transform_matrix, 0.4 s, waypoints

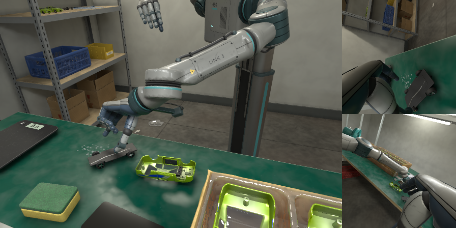R 436 74 282, -16 37 -92, 40 87 28, 93, tips 15 -10 122, 21 103 119, 4 105 123, -13 105 119, -28 101 98. L 706 381 56, 57 7 -82, -18 98 -4, 40, tips 15 -7 122, 15 -88 122, 7 -36 86, -8 -31 78, -18 -32 70. Camera 750 894 392, -34 -81 -48, -91 40 -3
right matrix: -0.903 0.399 -0.159 0.436 0.321 0.873 0.368 0.074 0.286 0.281 -0.916 0.282; gripper: 0.093; thumb: 0.015 -0.010 0.122; index: 0.021 0.103 0.119; middle: 0.004 0.105 0.123; ring: -0.013 0.105 0.119; little: -0.028 0.101 0.098
left matrix: -0.799 -0.182 0.574 0.706 -0.173 0.982 0.070 0.381 -0.576 -0.043 -0.816 0.056; gripper: 0.040; thumb: 0.015 -0.007 0.122; index: 0.015 -0.088 0.122; middle: 0.007 -0.036 0.086; ring: -0.008 -0.031 0.078; little: -0.018 -0.032 0.070

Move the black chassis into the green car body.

right matrix: -0.903 0.399 -0.159 0.436 0.321 0.873 0.367 0.074 0.285 0.281 -0.916 0.281
left matrix: -0.644 -0.517 0.564 0.706 -0.569 0.817 0.098 0.381 -0.511 -0.257 -0.820 0.078; gripper: 0.041; middle: 0.007 -0.035 0.085; ring: -0.008 -0.031 0.077; little: -0.017 -0.032 0.070
